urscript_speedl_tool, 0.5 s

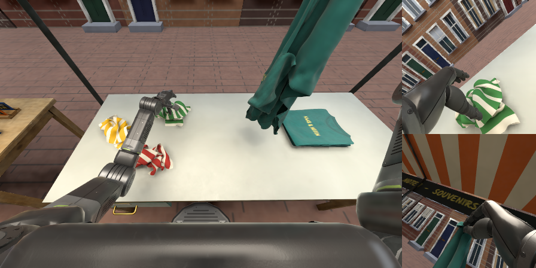R 282 -216 398, -55 26 79, -15 -96 22, 0, tips 14 40 125, 21 52 126, 4 54 127, -13 47 122, -27 49 109. L -168 531 594, 7 92 38, -16 38 -91, 95, tips 15 8 124, 21 -102 125, 4 -102 125, -13 -102 122, -28 -100 104. Base. Head 0 54. Camera 1464, 0 81 59, 100 0 0

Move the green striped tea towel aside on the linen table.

speedl(in_tool([-0.001, 0.000, 0.000, 0.00, 0.00, 0.00]), a=5) # right
rq_move(255) # right
set_thumb([0.000, 0.000, 0.000]) # right
set_index([0.000, 0.000, 0.000]) # right
set_middle([0.000, 0.000, 0.000]) # right
set_ring([0.000, 0.000, 0.000]) # right
set_little([0.000, 0.000, 0.000]) # right
speedl(in_tool([0.001, 0.020, 0.183, -0.14, -0.11, -0.29]), a=5) # left
rq_move(3) # left
set_thumb([0.000, 0.000, 0.000]) # left
set_index([0.000, 0.000, 0.000]) # left
set_middle([0.000, 0.000, 0.000]) # left
set_ring([0.000, 0.000, 0.000]) # left
set_little([0.000, 0.000, 0.000]) # left
set_base([0.000, 0.000, 0.000])
set_head([0.00, 0.00])
